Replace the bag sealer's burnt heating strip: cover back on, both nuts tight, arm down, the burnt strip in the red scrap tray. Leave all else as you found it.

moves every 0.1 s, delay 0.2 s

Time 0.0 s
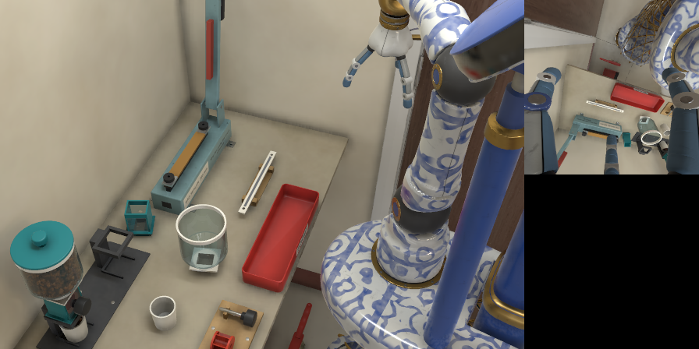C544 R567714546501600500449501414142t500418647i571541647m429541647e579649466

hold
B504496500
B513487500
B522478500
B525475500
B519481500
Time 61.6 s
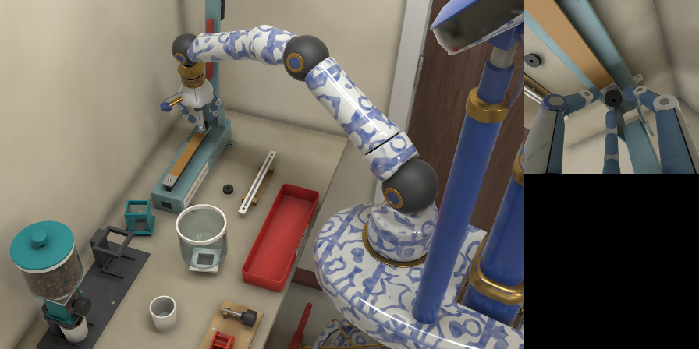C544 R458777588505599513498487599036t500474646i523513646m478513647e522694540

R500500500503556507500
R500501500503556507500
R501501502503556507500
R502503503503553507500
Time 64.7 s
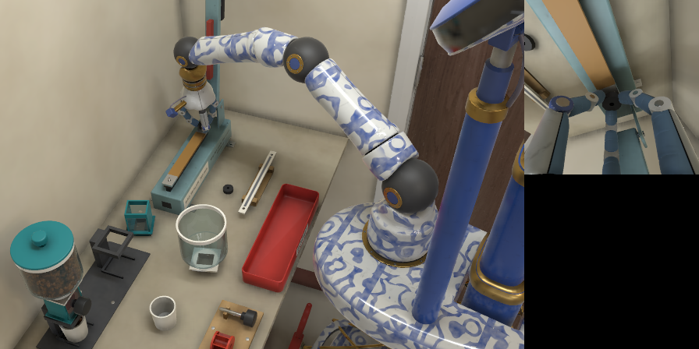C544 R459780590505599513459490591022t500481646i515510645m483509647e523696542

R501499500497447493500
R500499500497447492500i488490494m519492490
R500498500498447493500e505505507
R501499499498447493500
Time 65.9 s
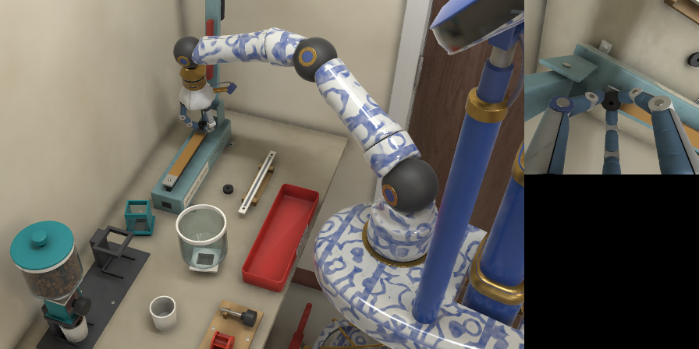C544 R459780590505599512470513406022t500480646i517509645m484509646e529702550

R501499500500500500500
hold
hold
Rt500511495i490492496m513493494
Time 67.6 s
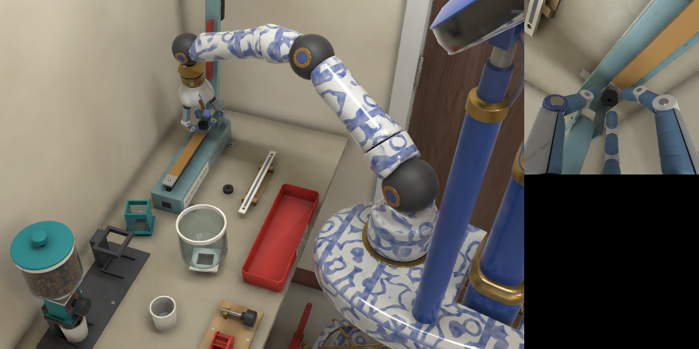C544 R458776589505599513403502526036t500474647i522512646m478513647e526696545

R500499500503557507500
R500499500503556507500
R500500500503556507500e497497494
R500500500503556507500
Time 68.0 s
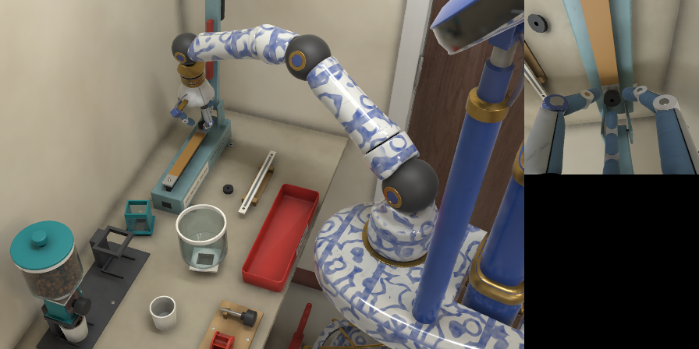C544 R458776589505599513457491590036t500474647i522513646m478513647e524694542

R500500500503556507500
R500499500503556507500
R500499500503556507500
R501500500503556507500
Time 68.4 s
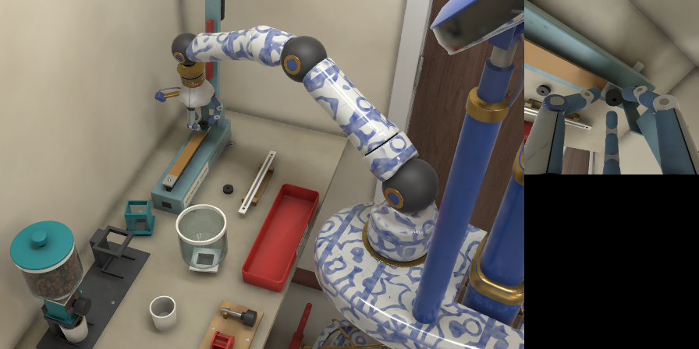C544 R458776589505599513539486591036t500474647i522513646m478513647e521693539

R501502501503556507500e496500495
R501503503503553507500
R502507504502537505500
R501509503501520503500
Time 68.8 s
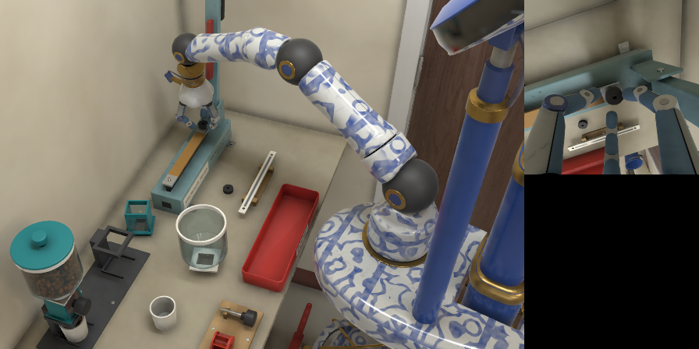C544 R459777589505599513595491530036t500474647i522513646m478513647e519692535

R501506502501508501500
hold
hold
R500500500
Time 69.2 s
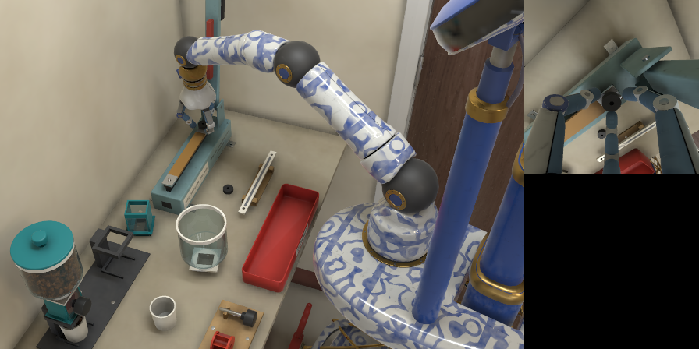C544 R459780590505599513600495502036t500474647i522513646m478513647e518694535

Rt500503500i498499500m502499500
Rt500505500i496498500m504497500
R500500500t500505500
Rt500505500i496498500m504497500
Rt500505500i496498500m504498500
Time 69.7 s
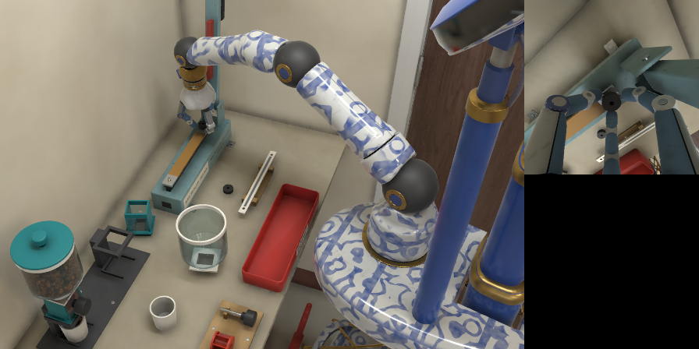C544 R459780590505599513600495503030t500477647i520512646m480512647e518693535

Rt500501500i496498500m504498500
R500500500500497499500t500503499i498499499m503498499
R500500500499478497500t500508496i491495495m510494495
R500500500497458495500t500514494i485491492m516491491
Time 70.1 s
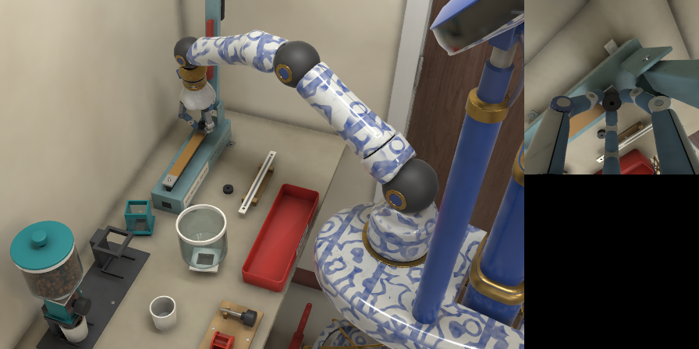C544 R459780590505599513600495503025t500479647i518510647m482510647e518694535

R500500500497449493500t500515493i483489490m518490489
R500499500498447493500m518491490
R501499500497446494500e508501510
R501499500497446493500t500513494
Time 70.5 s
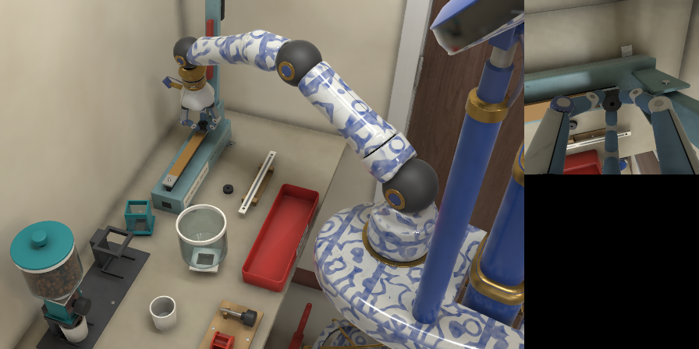C544 R459780590505599513579488560022t500482646i516510646m483509646e519694537

R500499501498447493500i485489491
R500499500498447493500
R501499500497447493500
R500499501497447493500e506505509
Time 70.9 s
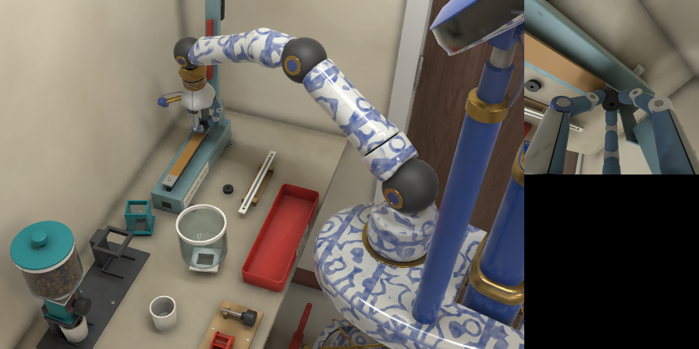C544 R459780590505599513509486599022t500482646i516510645m483510647e522695540

R500499500497447493500
R500499500498447493500i486490493
R500499500498447493500
R500499500497447493500
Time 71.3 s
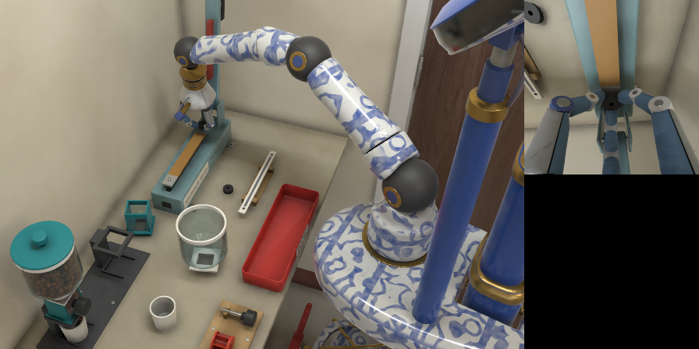C544 R459780590505599513434494575022t500481646i516509645m483509647e524696543

R500499500497446493500
R500499500498446493500t500514493i487491494m519491489e506505507
R500499500498447493500
R500499500498447493500
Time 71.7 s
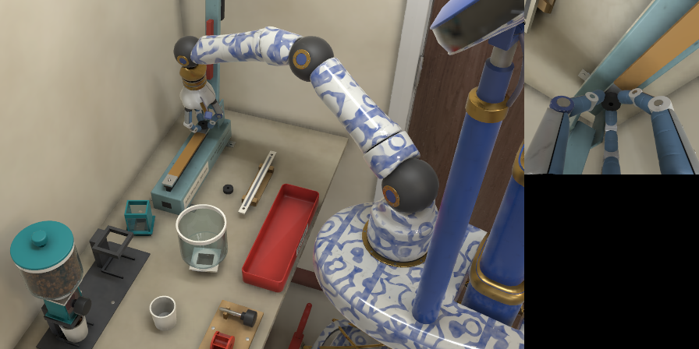C544 R459780590505599513400504504022t500481647i516509645m483509647e526698546

R500499500498447493500
R500499500497447494500
R500499500497447494500t500515493m517490490
R500499500498450494500
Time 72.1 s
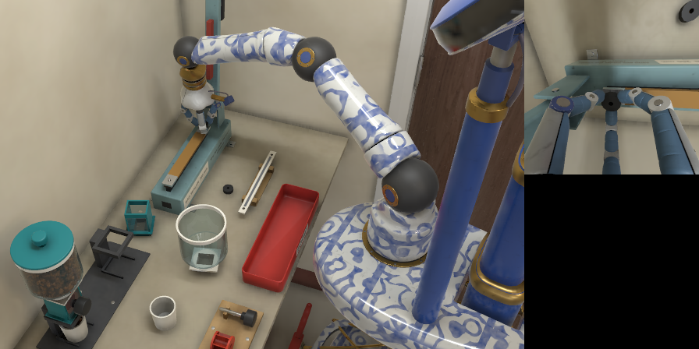C544 R459779590505599513428512431022t500481647i516508645m484509646e527700548

R500499500500469496500e503503504
R500499500500489499500
R500499500500498500500
hold
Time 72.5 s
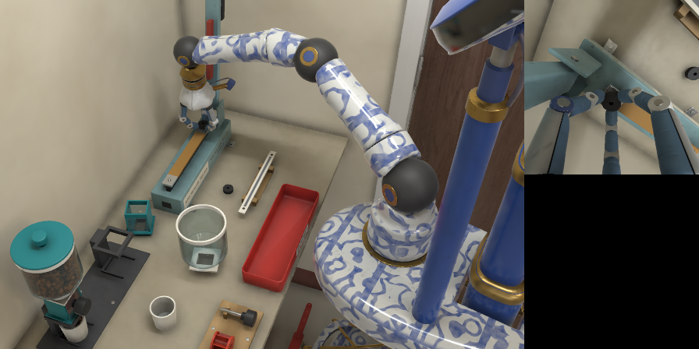C544 R459779590505599513478513403022t500481647i517508645m484509646e529702550

Rt500512495i489495495m512493494
R500499500501500500500t500504498i496498498m504497498
R500498500t500499500i501500500m499500500
R500495499501505500500t500499500i501501500m499501500
R499491497501513501500t500498500i501501500m499501500
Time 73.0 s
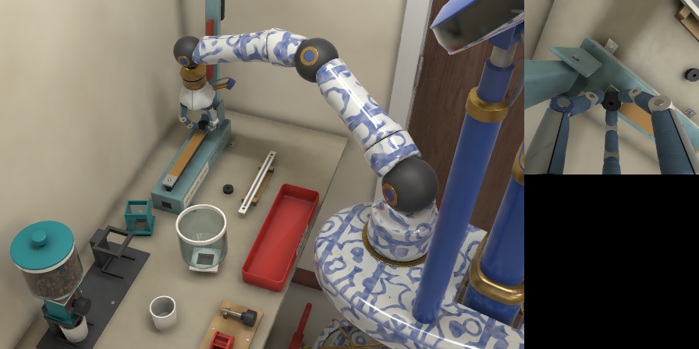C544 R459779590505599513479514403023t500480647i518509645m484509646e529702551

R499491496502529504500t500498500i502501500m498501500
R499494496502545506500t500495499i504502500m496502500
R499497498502552507500i503503500m496502500
R499499499503553507500i502503501
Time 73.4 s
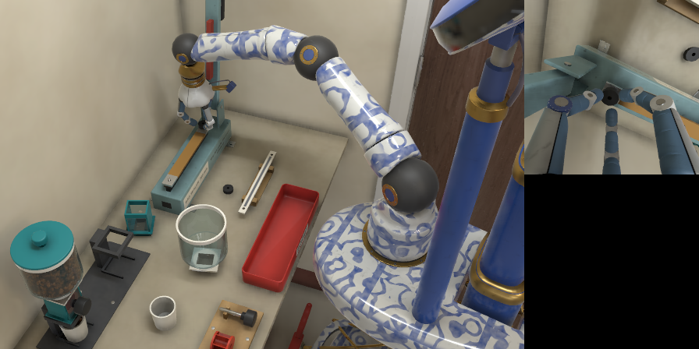C544 R458776589505599513449514415028t500477647i519510646m482510646e529700549

R501500500503553506500t500499500i501502501m498502500e497497495
R500500500502553506500i501501501
R500499500502554507500
R500499500503554507500
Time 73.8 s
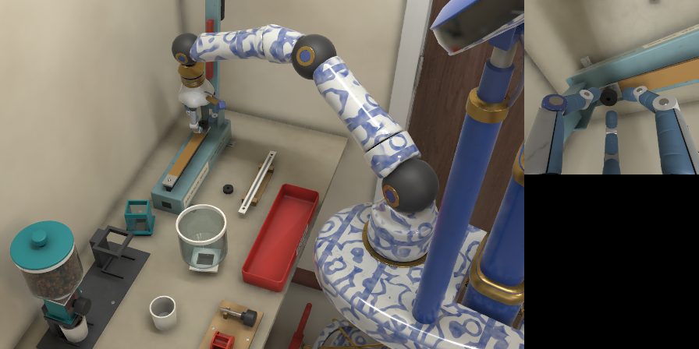C544 R458776589505599513403508478035t500474646i522513646m478513646e527697546

R500500500503553507500
R500500500503553507500e497497497
R500499500502554506500
R501499500502554507500
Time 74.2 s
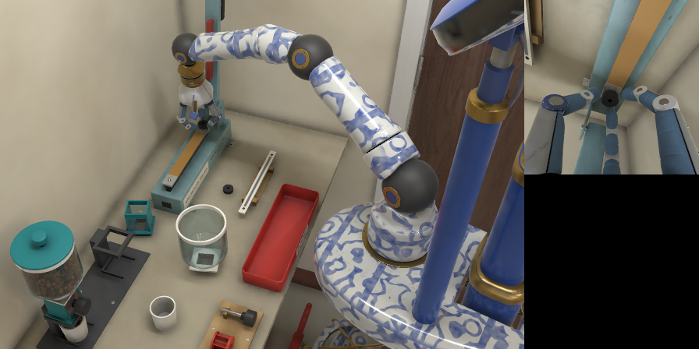C544 R458776589505599513417496556036t500474646i523513647m478513646e525695543

R500500500503553507500
R500500500503553506500
R500500500503553507500
R500500500503553507500
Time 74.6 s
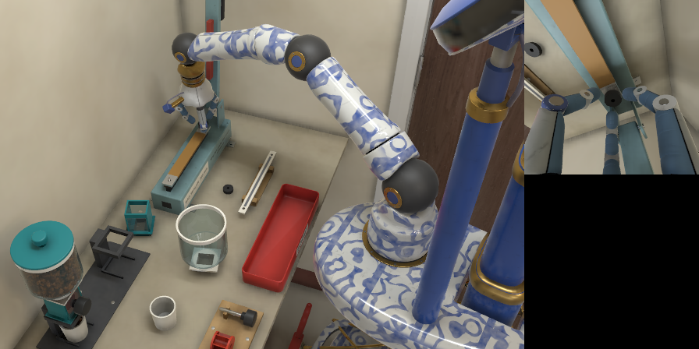C544 R458776589505599513484488598036t500474646i523513647m478513646e523694541

R501499500503553507500
R500500500503554507500e496498495
R501501501502554507500
R502503504502550506500
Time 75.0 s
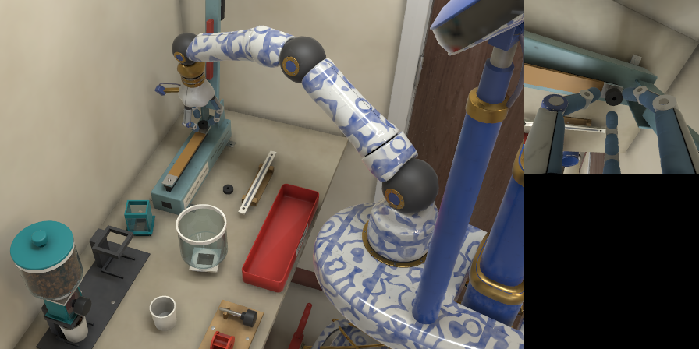C544 R458776589505599513561487578036t500474646i523513647m478513646e521693537

R501507504502535504500
R501509503501519502500
R501506502501508501500
hold
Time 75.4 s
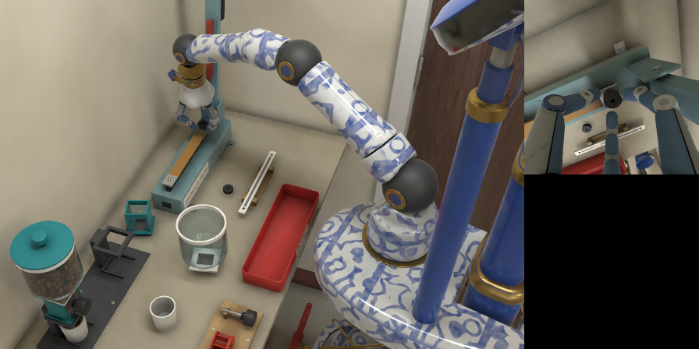C544 R459778590505599513596491527036t500474646i523513647m478513646e519693536

hold
hold
R501500500t500502500i498499500m501499500
Rt500505500i496498500m503498500
hold
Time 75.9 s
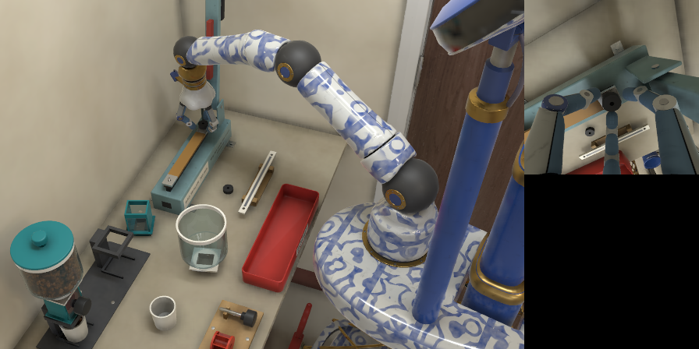C544 R459779590505599513597492523036t500474646i523513647m478513646e518694536

Rt500505500i496498500m503498500
Rt500505500i496497500m503498500
R501500499500496500500t500505500i496497500m503498500
R501500499499478497500t500499500i495497500m503498501
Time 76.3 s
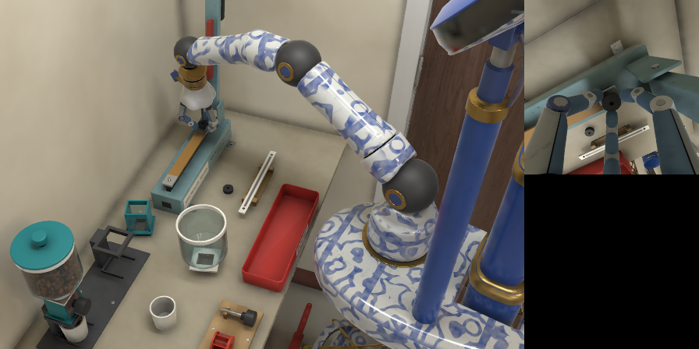C544 R459779590505599513597492523028t500479646i519511647m481512646e518694536

R501500500498458494500i500500499m503498500
R500500500497448493500t500503499i497498499m501500500
R500500500497446493500t500510496i491494495m507497496
R500500500497446493500t500515494i484490492m513494493e508503510
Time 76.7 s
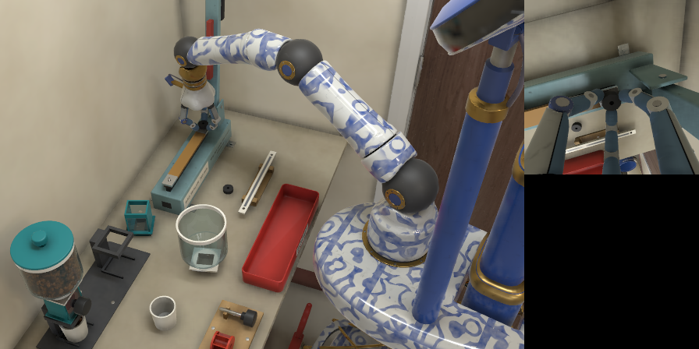C544 R459779590505599514584488553025t500478647i517510648m482510647e519694537

R501500500497446493500t500517493i481487489m518491490
R501499500497446493500t500515493
R501499500497446493500
R501499500497446493500
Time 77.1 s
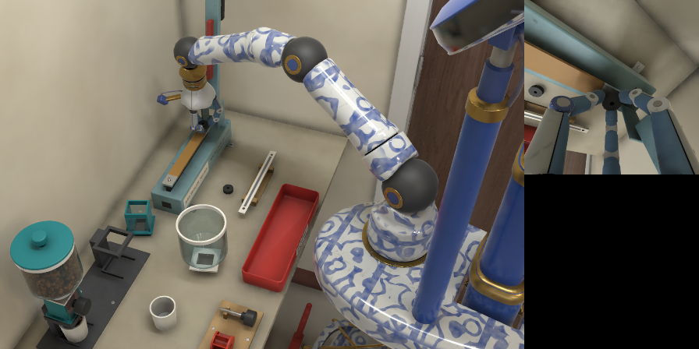C544 R459779590505599513517486597022t500481646i516511647m483509646e522695540

R501499500497447493500i483487490
R500499500497447493500
R501499500496447494500e507506509
R501499501492449498500
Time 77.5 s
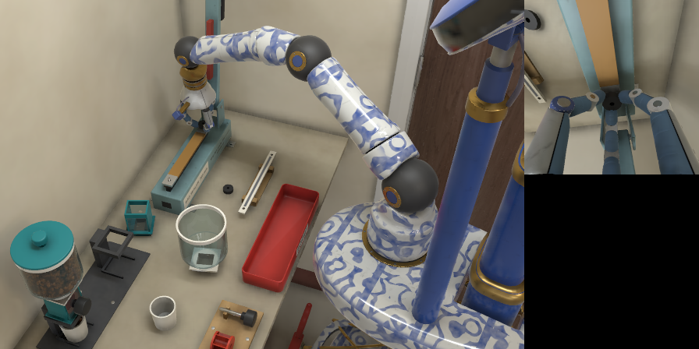C544 R459779590505599513440492580022t500482646i516510646m483509646e524696543

R501499502487452501500
R501499501490452501500
R501499500496452501500i485486491m518492490
R501498500499461500500
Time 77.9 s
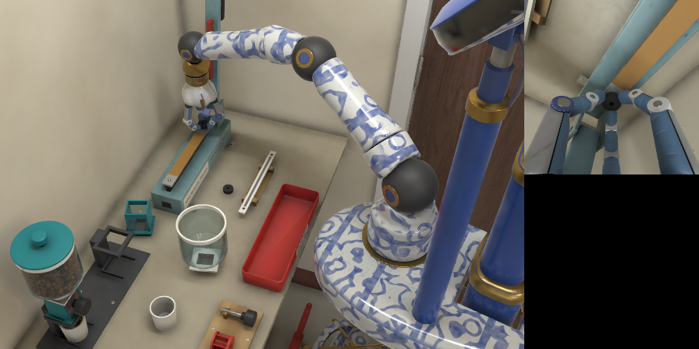C544 R459779590501600503401500516022t500481647i515510646m483509646e528701549

R501499500500473500500
R500499499500486500500i482488490m516490491
R501497499
R500495499
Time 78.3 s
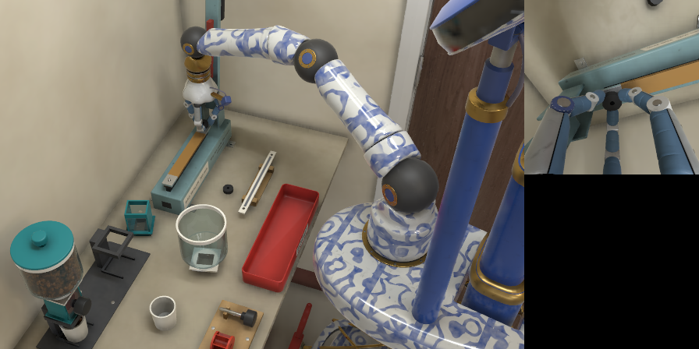C544 R459779590500600500409500459022t500481646i518508647m485510645e529703551

R500494500t500513495i482490491m512490493
R500493499t500512495i484491492m510491494
R499493498t500510496i485492493m509493495e502499500
R499495498t500511495
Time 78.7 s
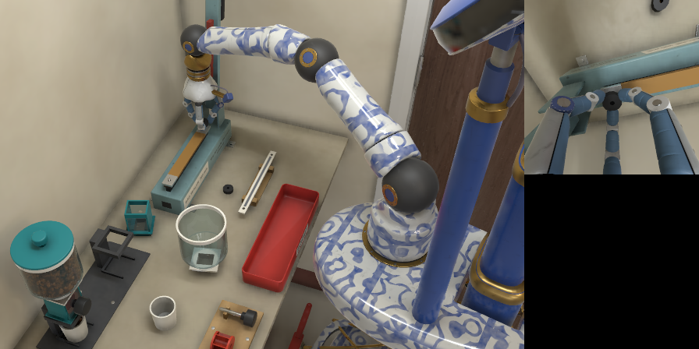C544 R459777590500600500410500456022t500481647i518509647m485510645e529702551

R500498499
hold
hold
R507499496
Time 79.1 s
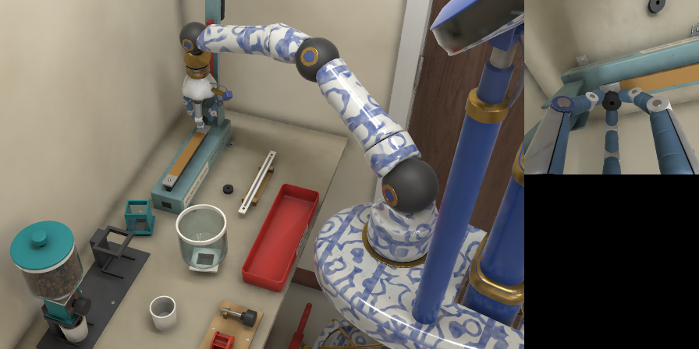C544 R459775590500600500410500456022t500481647i517509647m484509645e529702551

R516500491499499500500
R529501486498499500500
R539505485498499500500
R546512489497498501500t500513494i484490491m511492494
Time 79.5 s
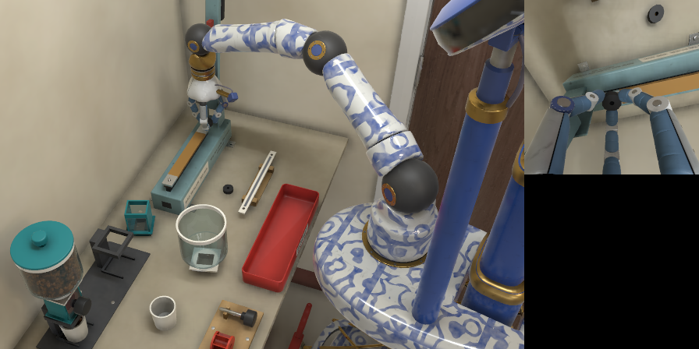C544 R464775587500600499411499455022t500481647i517509647m484509645e533698551

R546521493496498501500t500514494i483489490m513491493e538488509
R536530497496499500500t500515493i481488489m515490492e527501511
R523536499497499500500e513512512
R510538501498499500500t500513494i484490491m512492494
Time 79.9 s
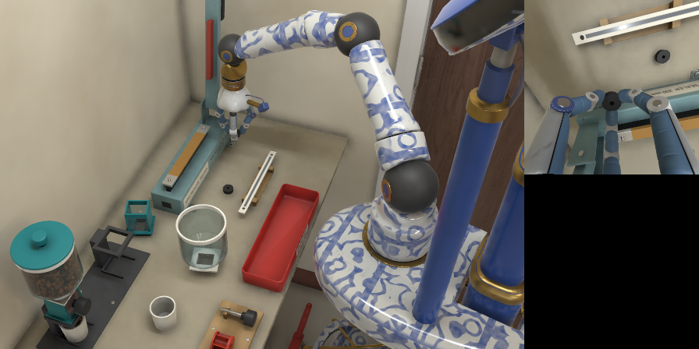C544 R483782583499600495412497453022t500481647i517509647m484509645e550688554

R503536501498499500500t500511495i486492493m509493495
R500528501499499500500t500512495i486491493m510493495
R500519500t500513494i484490491m512492493
R500509500t500512495i486491493m511493495
